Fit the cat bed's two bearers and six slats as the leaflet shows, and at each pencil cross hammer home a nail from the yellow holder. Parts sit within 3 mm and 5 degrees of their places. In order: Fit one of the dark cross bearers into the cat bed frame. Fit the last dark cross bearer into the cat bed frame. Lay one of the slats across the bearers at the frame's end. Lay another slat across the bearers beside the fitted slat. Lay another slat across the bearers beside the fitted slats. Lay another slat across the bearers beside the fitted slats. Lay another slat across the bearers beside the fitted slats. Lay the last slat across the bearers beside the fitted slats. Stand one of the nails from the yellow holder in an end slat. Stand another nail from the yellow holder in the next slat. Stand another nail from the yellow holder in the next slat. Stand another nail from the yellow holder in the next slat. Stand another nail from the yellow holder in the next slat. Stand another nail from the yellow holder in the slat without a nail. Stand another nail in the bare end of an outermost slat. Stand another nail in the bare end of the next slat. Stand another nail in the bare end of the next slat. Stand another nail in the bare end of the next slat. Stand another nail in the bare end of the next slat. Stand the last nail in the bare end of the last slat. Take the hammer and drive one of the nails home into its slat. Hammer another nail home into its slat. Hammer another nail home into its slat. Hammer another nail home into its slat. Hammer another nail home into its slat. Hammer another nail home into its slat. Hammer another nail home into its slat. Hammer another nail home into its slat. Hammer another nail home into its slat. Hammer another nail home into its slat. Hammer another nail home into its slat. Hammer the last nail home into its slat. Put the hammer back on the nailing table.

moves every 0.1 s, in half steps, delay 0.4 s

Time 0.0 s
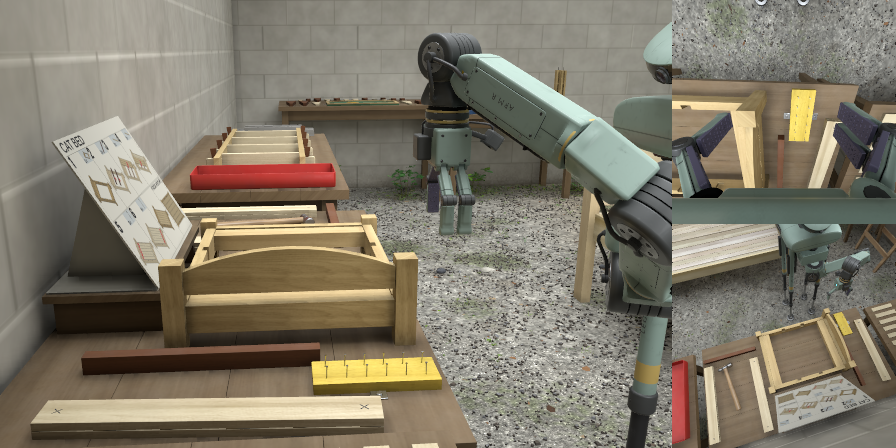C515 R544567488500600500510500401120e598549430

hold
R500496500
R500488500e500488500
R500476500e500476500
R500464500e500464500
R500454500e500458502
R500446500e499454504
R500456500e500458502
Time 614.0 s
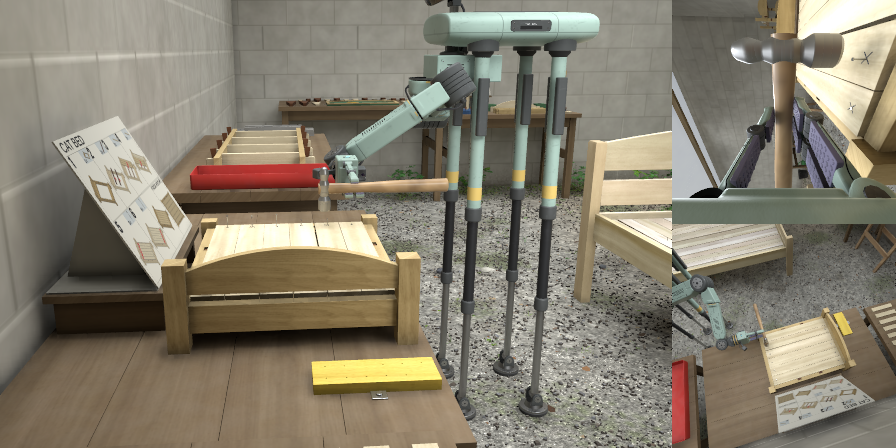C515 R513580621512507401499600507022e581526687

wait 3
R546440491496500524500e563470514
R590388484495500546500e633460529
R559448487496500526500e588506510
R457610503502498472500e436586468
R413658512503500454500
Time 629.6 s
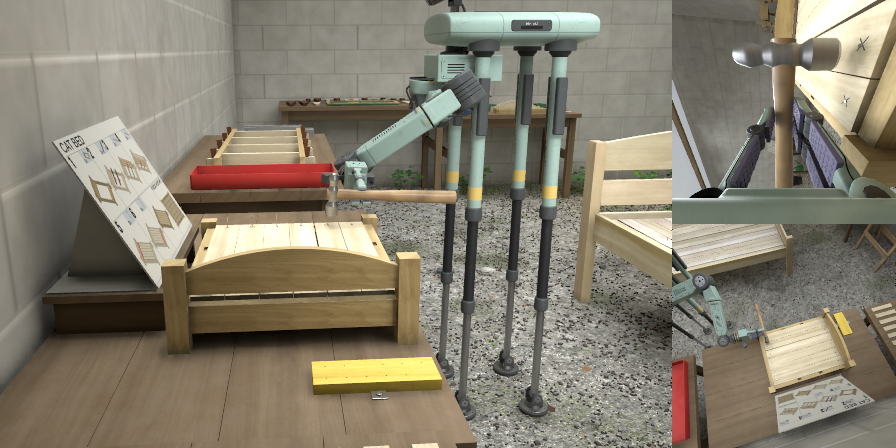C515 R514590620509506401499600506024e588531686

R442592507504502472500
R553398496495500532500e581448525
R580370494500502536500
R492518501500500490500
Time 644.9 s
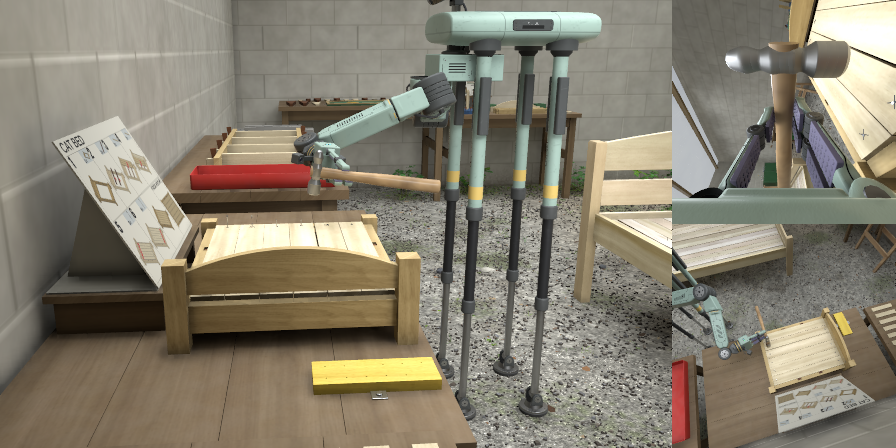C515 R503578618534509406490599506022e568533686

R399660510508502451500
R452570507503502480500
R571380497494500536500
R586378493501500531500
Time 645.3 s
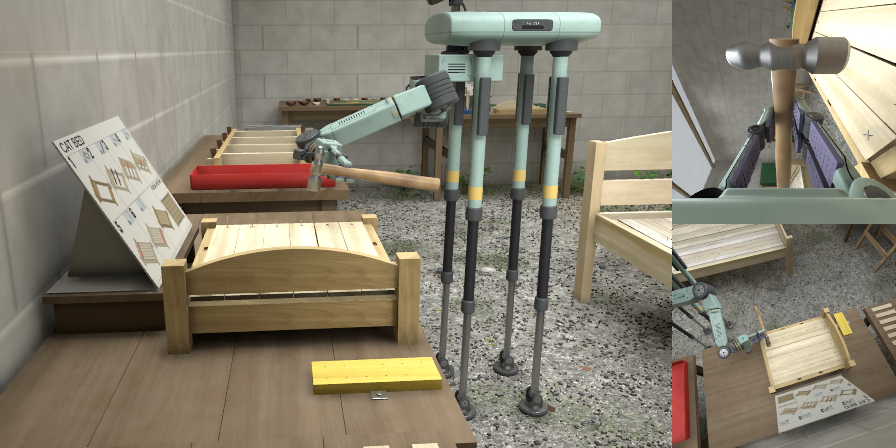C515 R508571618534510406482598504022e569531686

R484532501502500486500
R399662510504498452500
R456562507499500484500
R571378497496502538500
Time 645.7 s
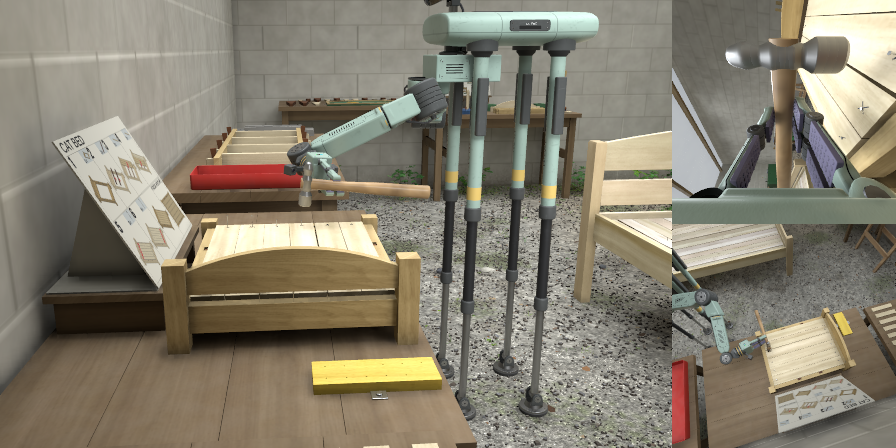C515 R506572618533510406483598505022e564535686

R584382495501502531500
R482534501500500486500
R397664510504500450500
R460558508499500484500
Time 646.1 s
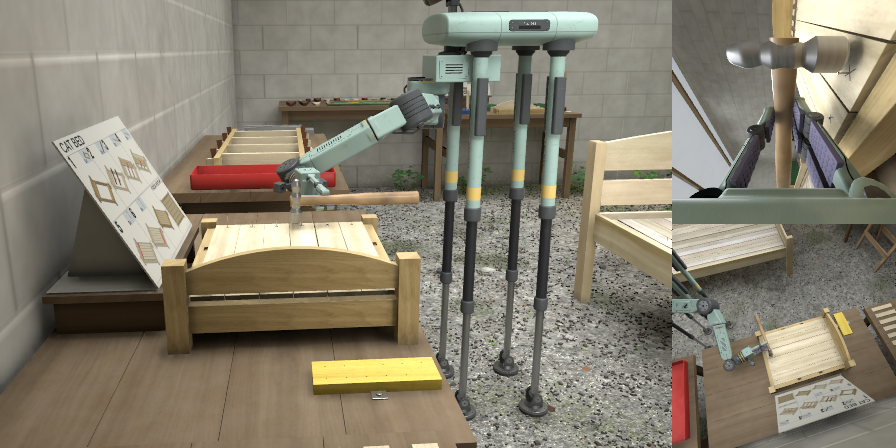C515 R498584619535507407494600506023e554542687

R577376498496502540500
R584374491498502536500
R482532501504502488500
R395666512508502453500
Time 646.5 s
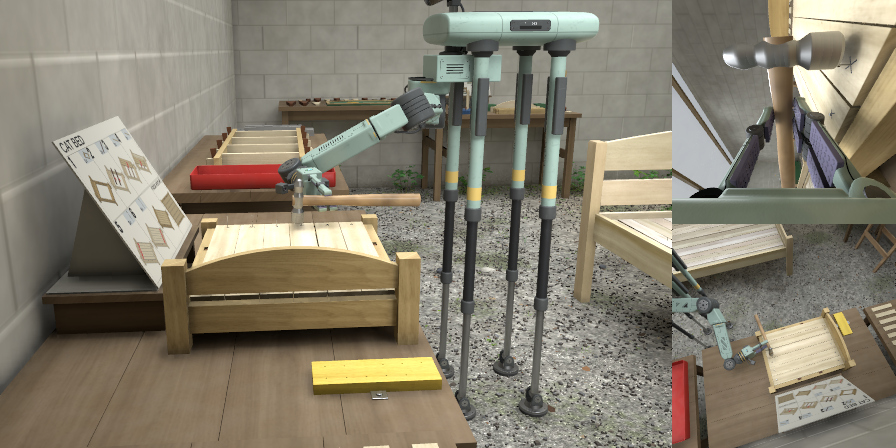C515 R494590619535505407502600506023e555542687

R461558506501500484500
R574378496498502538500
R582376493499502532500
R479536503500500486500
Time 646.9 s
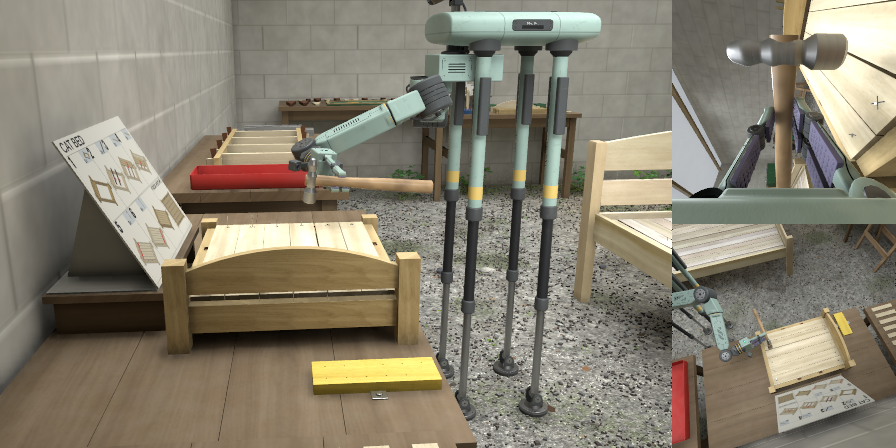C515 R501583619534509407494600507022e565534686

R397664510504498450500
R459560506499500484500
R573378498496504538500
R584376493
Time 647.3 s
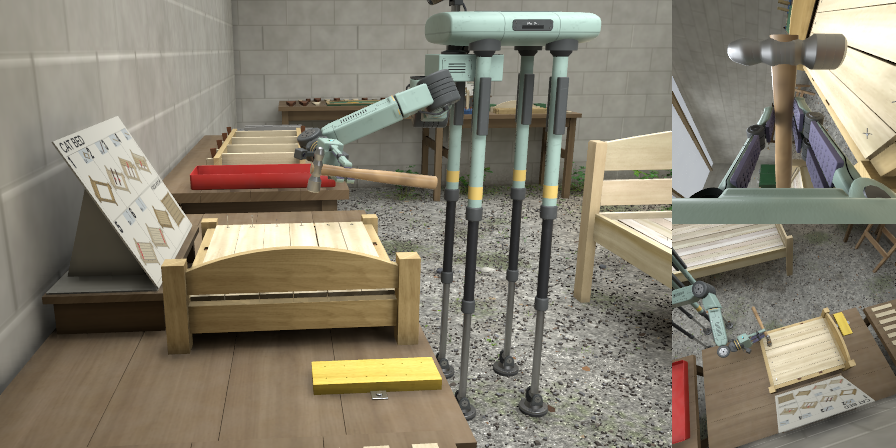C515 R507572618532512406483598506022e570530686

R477540502504502486500
R395664512508500453500
R462556508501500484500
R573376498496502538500
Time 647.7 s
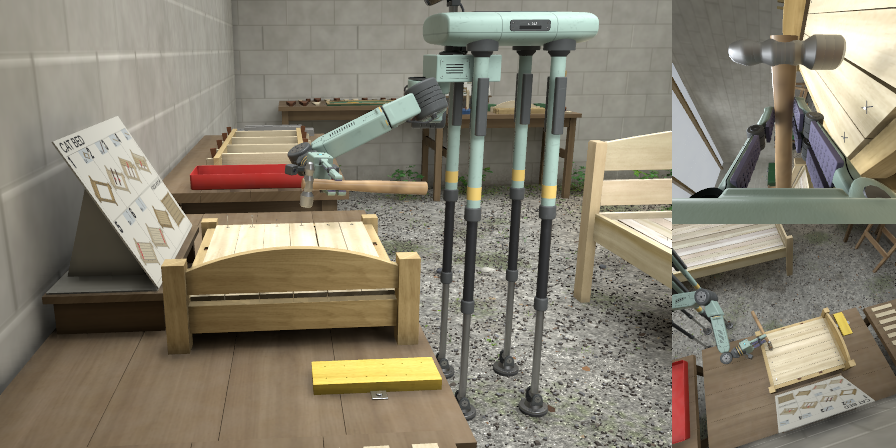C515 R507573618534509406484599503022e564535686

R582376493499504534500e610408493
R482530499500500488500
R397664510504498450500
R461558506499500484500
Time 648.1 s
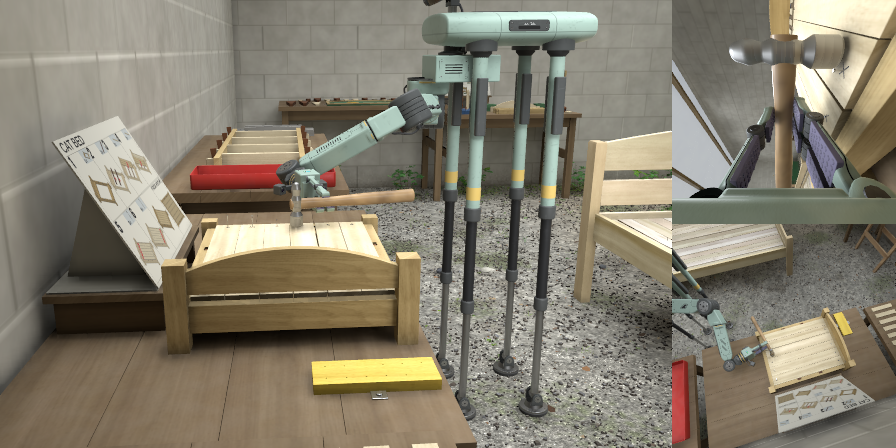C515 R498585619535507407495600506023e554542687

R575374498494502538500
R585350497
R481464517501498492500
R413568527502498464500
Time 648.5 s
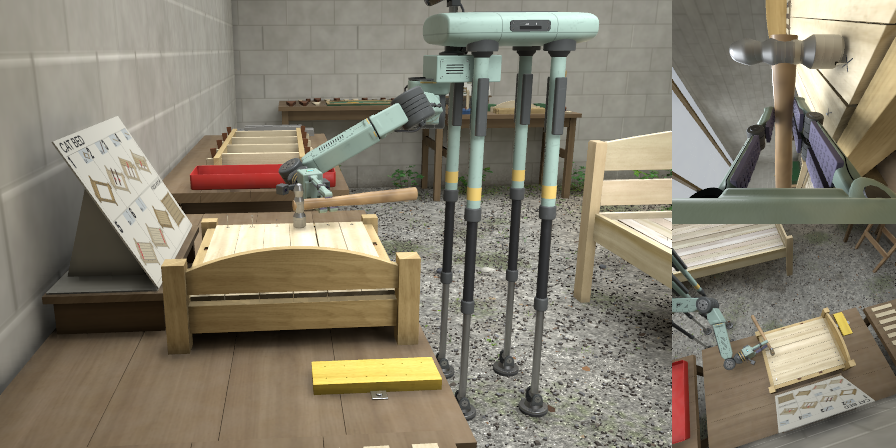C515 R495590619537503407502600504024e555541687

R432576520500500472500
R487532506
R504506501
hold
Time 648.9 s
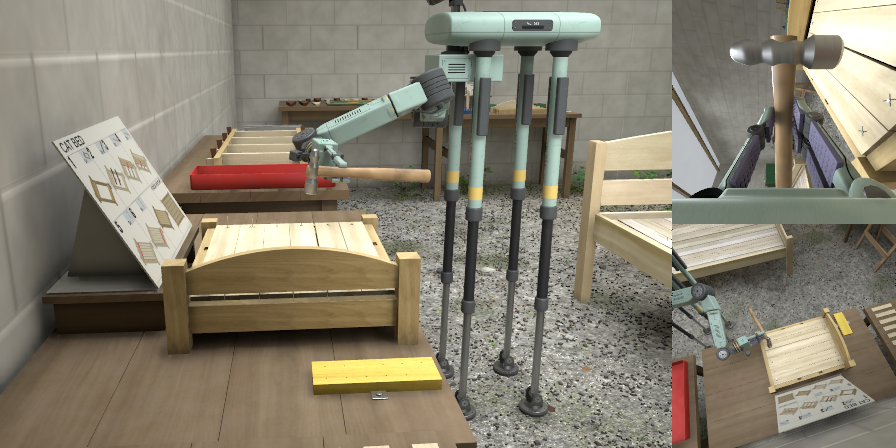C515 R501574621534510407492599507022e567530686

hold
hold
hold
hold
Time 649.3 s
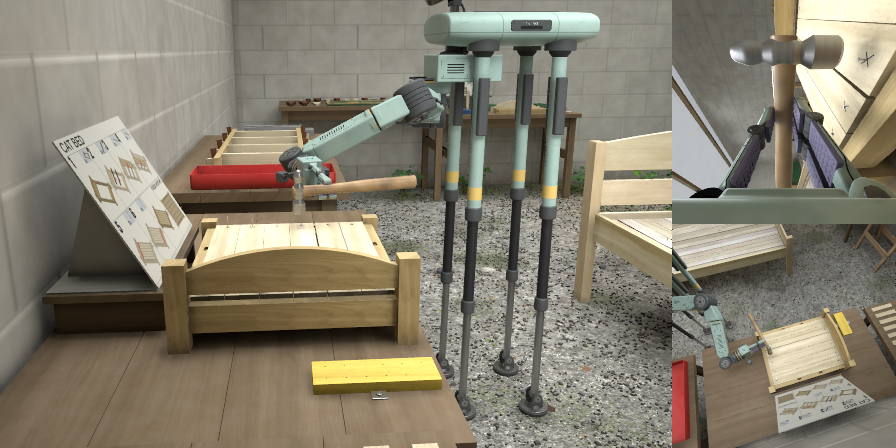C515 R497581622534508406499600508022e556536687

R541442486492518525500
R583386475486538550500
R562448480492536527500
R465626501503518466500
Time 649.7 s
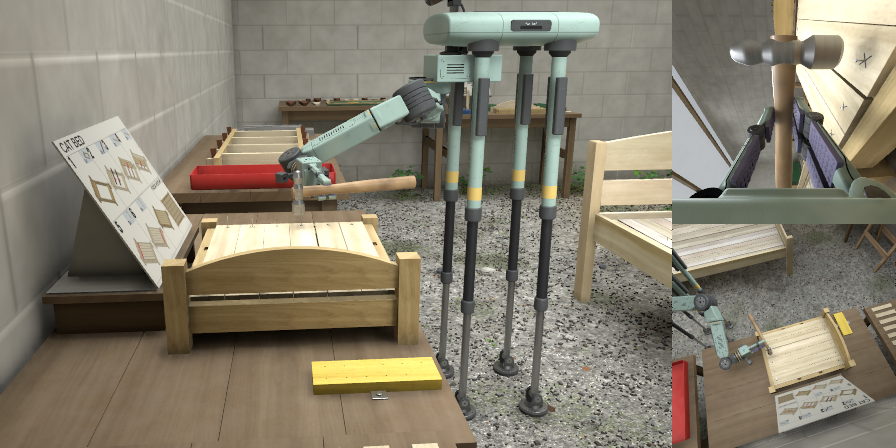C515 R496582622534507406499600508022e556536687

R438644508504504460500
R514454500497502518500
R556386495501502533500
R485546504503500480500
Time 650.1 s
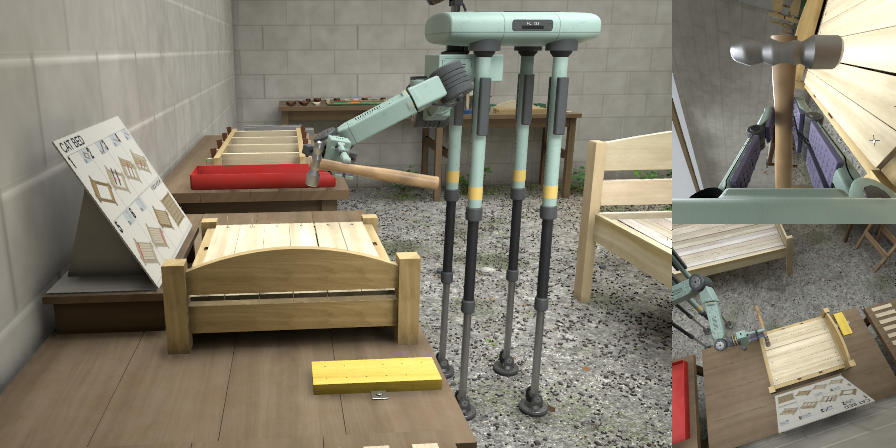C515 R507572619513508401483598505022e579525687

R446624510504500464500
R512458500495500517500
R553386496501502535500
R488538502503500482500
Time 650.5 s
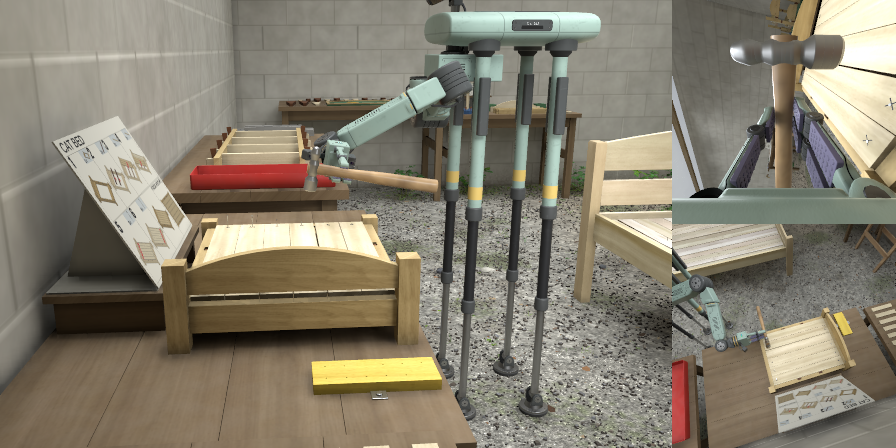C515 R507572619512508401484598506022e578525687

R446624508504500464500
R511458498495500517500
R553386496501502533500
R489540504503500482500
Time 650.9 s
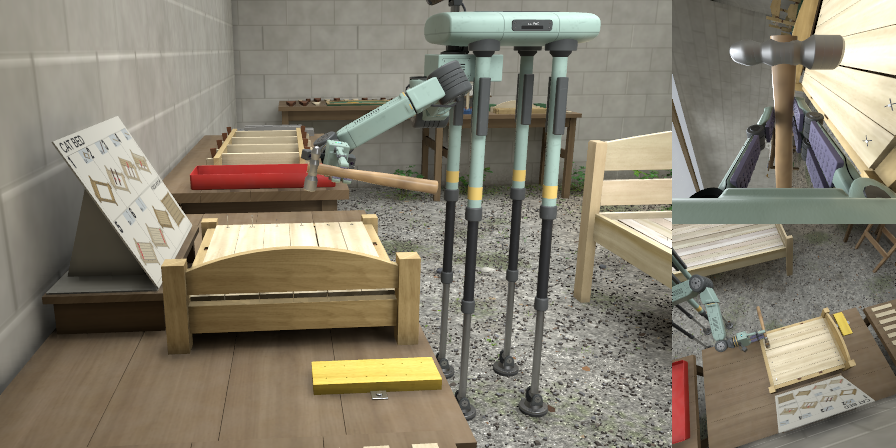C515 R507572619512508401483598506022e578525687

R446624510504500464500
R512452498495500519500
R551388496501502533500
R489540502503500482500
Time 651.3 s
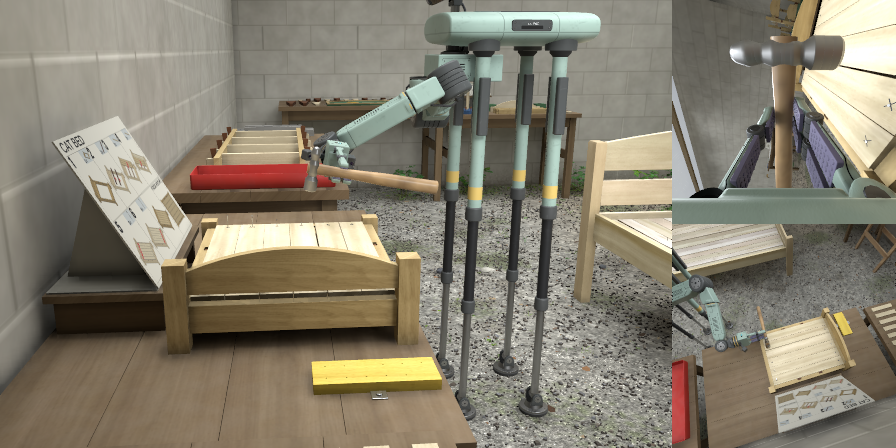C515 R507572619512508401484599506023e578525687

R446624508504500464500
R512456498495500517500
R553386496499502532500
R487542504503500482500
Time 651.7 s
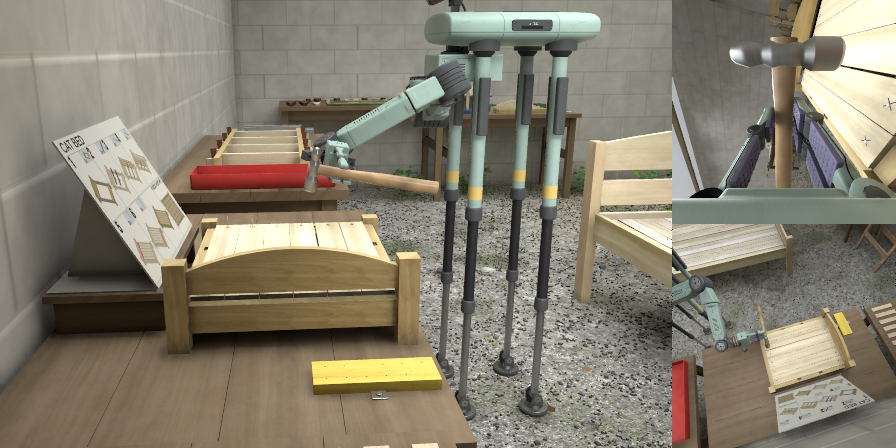C515 R507573619513508401484598506022e578525687

R446624508504500464500
R512456498495500517500
R553386496501502533500
R487544504503500480500
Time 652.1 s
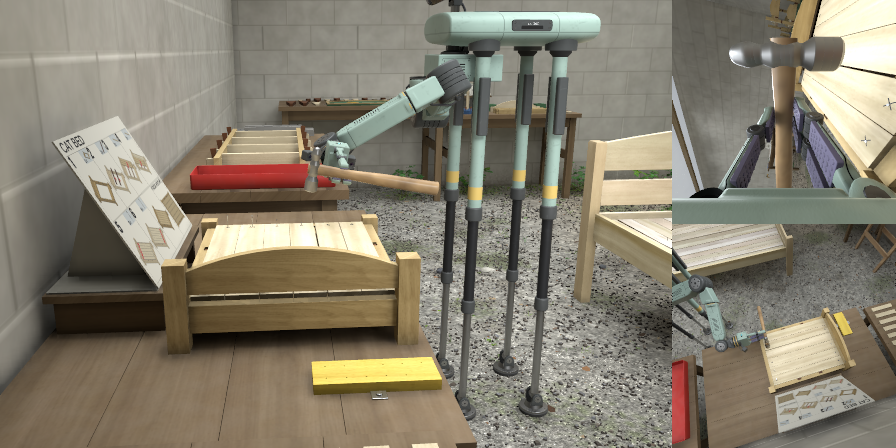C515 R507572619512508401484599506022e577524687

R446624508502500464500
R511458498495500517500
R551386496503502533500
R489538502503500482500
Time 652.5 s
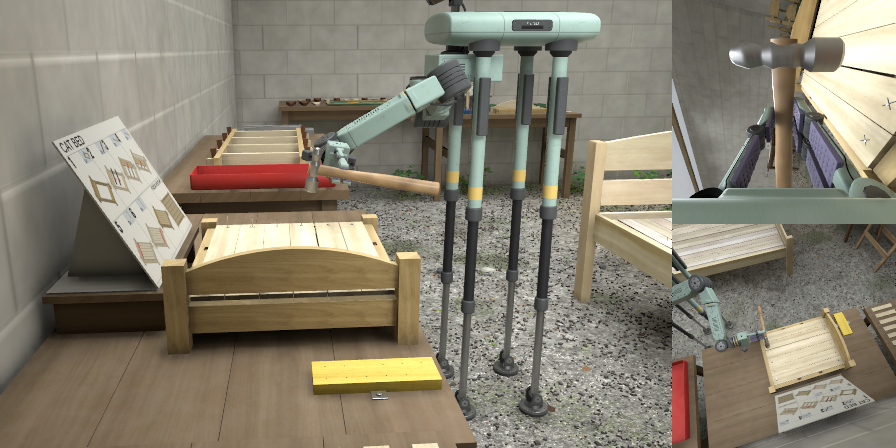C515 R507573619512508401484598506022e577524687

R446624510504500464500
R511462498495500517500e536482504
R551386496501502533500e588436508
R489538502503500482500
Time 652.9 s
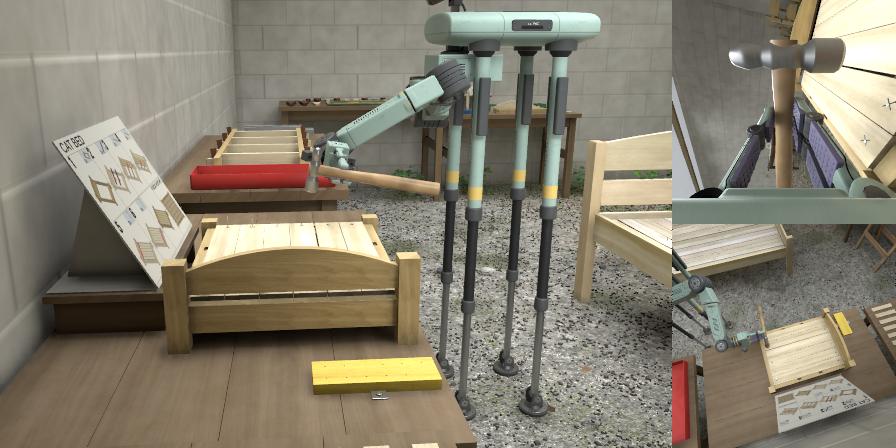C515 R507573619512508401484598506022e577524687

R446622510504500464500
R512454498495500519500
R553386496501502533500
R489538502503500482500
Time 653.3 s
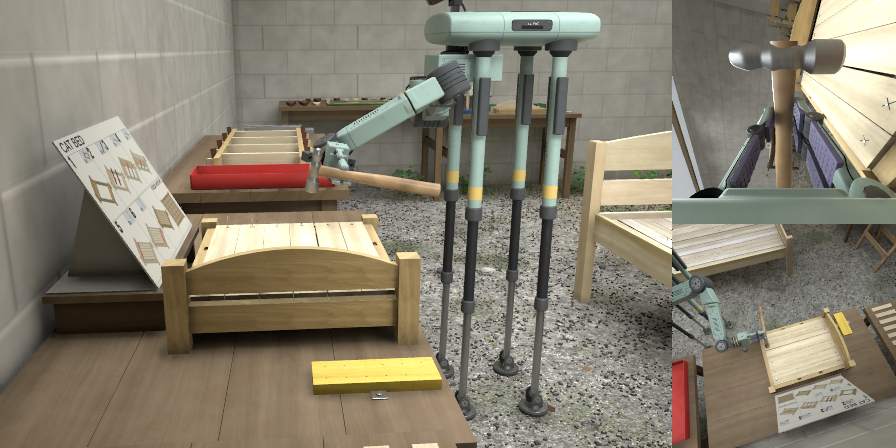C515 R507573619512508401484599506022e577525687

R446624508504500464500
R511460498495500517500
R554388494501502533500
R487544504503500478500
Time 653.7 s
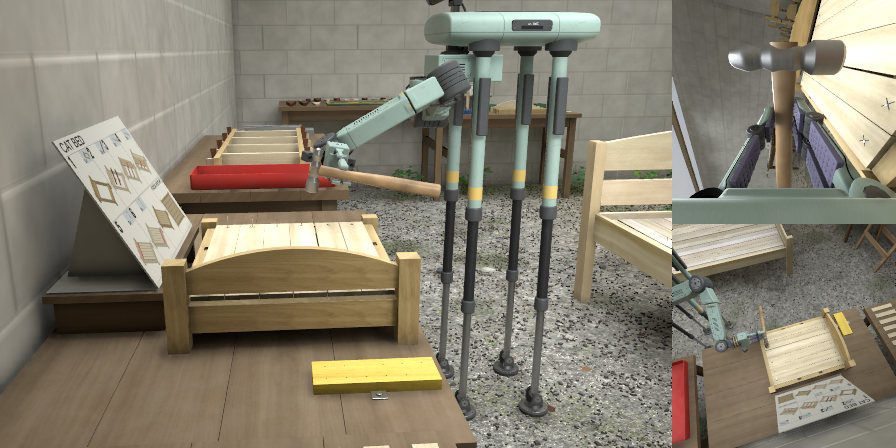C515 R507573619512508401483598506022e577525687

R446622510504500464500
R512454498495500517500
R559346497500502538500
R505432507501500496500
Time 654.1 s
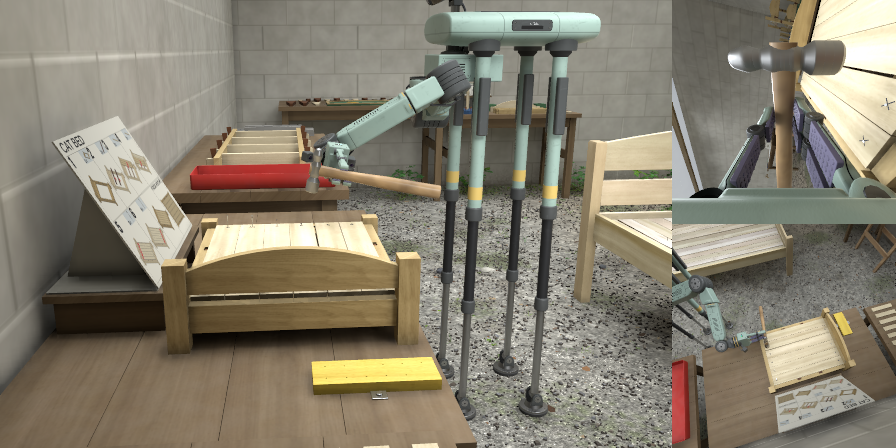C515 R507573619512508401484598506023e577525687

R437570516504500462500
R446586510500500472500
R491534505
R506504501
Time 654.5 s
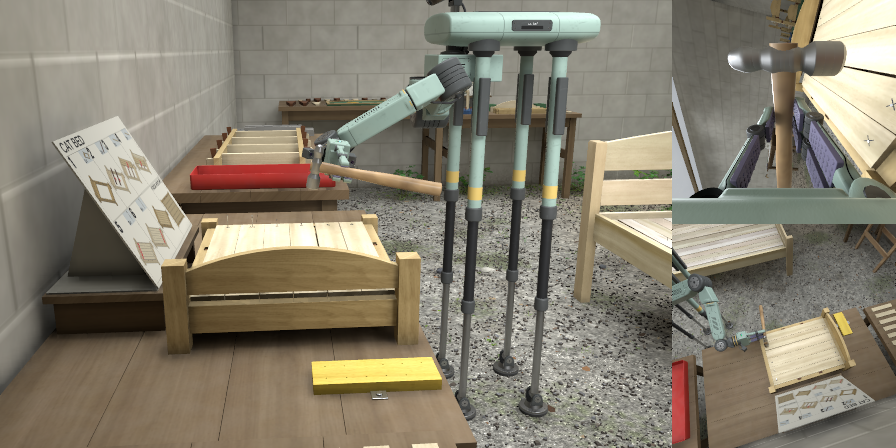C515 R507569619512508401482598506023e578523687

R500502500500500500500
hold
hold
hold
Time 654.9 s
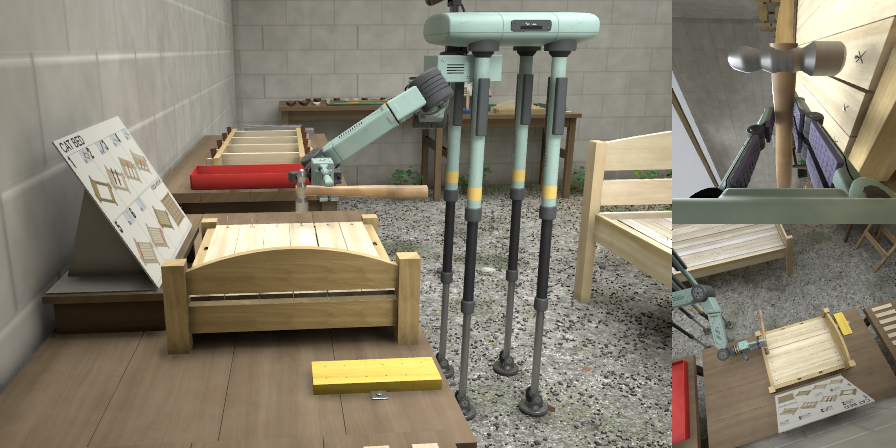C515 R499582621513507401499600507022e566529686

hold
R548438491498486526500
R579402486497476542500
R518498489499480508500
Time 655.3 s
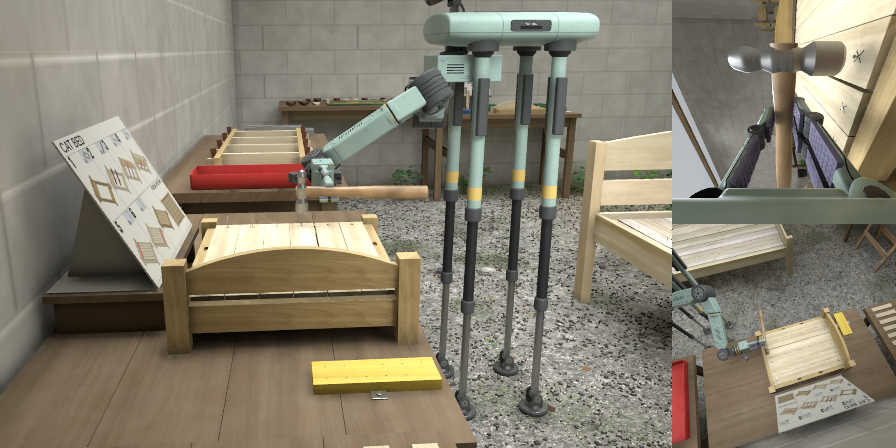C515 R499583621514507401499600507022e566530686

R415650501503490458500
R428614507501498470500
R544422503496502526500
R585378499505506535500
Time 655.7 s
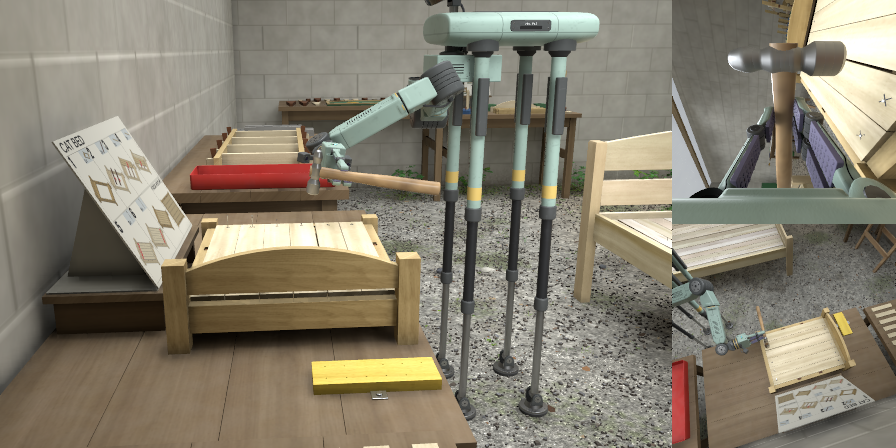C515 R508571619522510403481598506022e574525687

R490520500504502488500
R404652507509502455500
R469544505502502490500
R585362497495500542500
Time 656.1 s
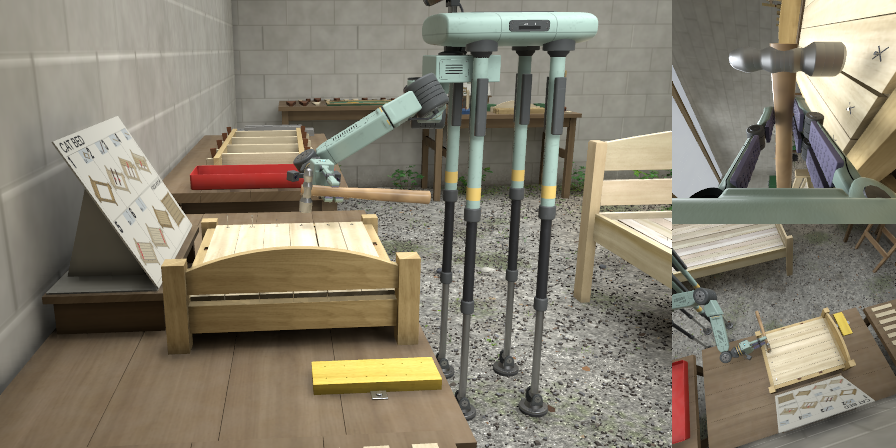C515 R506576619525507404485599503023e564532686

R557418497501502520500
R439600504505498466500
R414636509502498462500
R520462503496502514500
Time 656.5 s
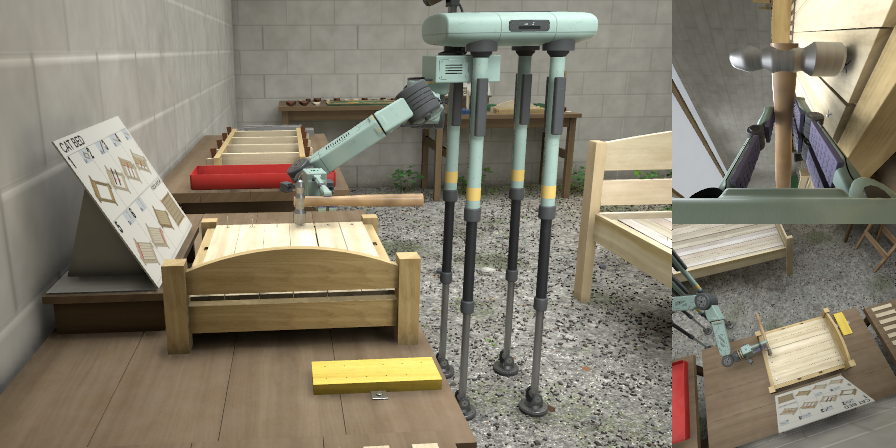C515 R500584619525507403492600505023e559537686

R589366500504506541500
R519476497504502503500
R410646506509502457500
R444584505504502476500
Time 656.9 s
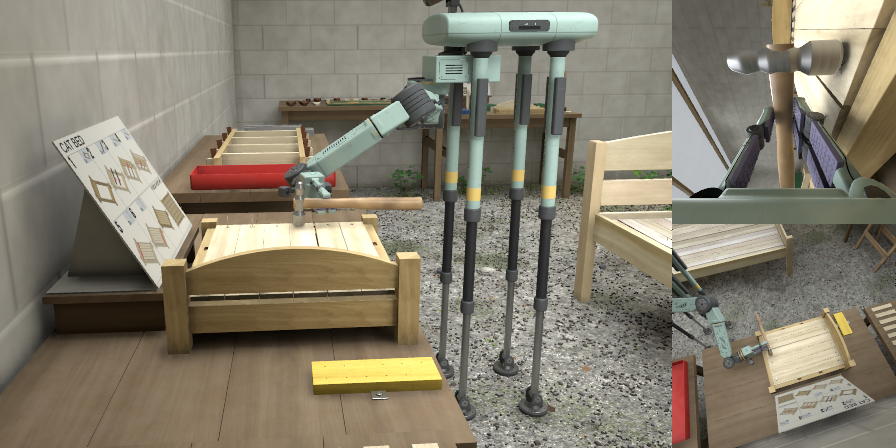C515 R497589619527504404497600503023e556538687

R571378497494500536500
R573394499503504529500
R467556501503500480500
R406650507503498456500
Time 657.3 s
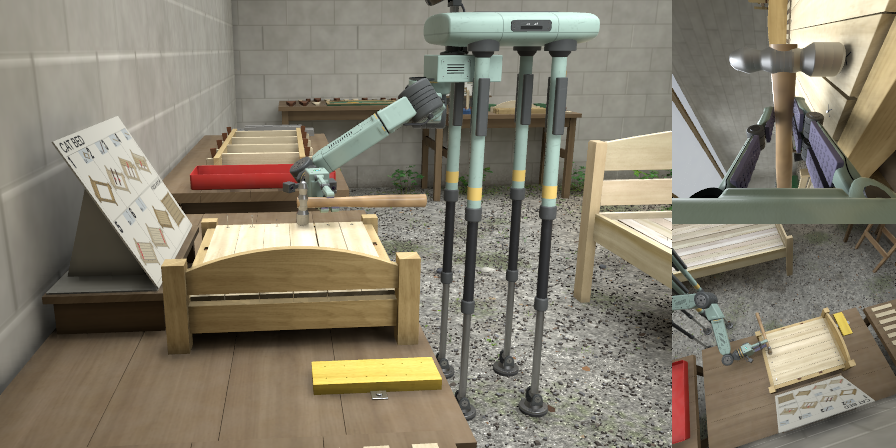C515 R496590619527504404500600504026e560536686

R493506503498500500500
R589362500499504542500
R539444498502502512500
R422626504508502461500
